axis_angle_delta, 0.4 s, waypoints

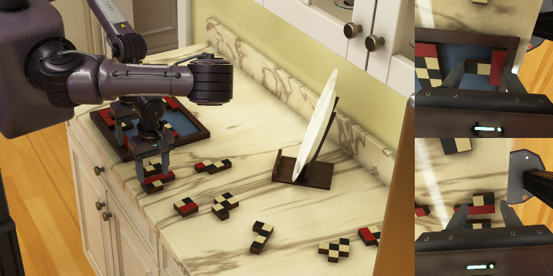R 301 -164 56, 0 0 -100, -100 9 0, 60. L 356 41 40, 0 0 -100, -99 12 0, 70. Base. Camera -377 -1386 1096, 48 68 -55, 82 -57 0

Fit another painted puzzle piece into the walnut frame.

left position: -0.1 -0.1 -0.5; rotation: -0.17 0.47 0.86 0.5; gripper: 6.0
base: 0.0 0.1 0.0
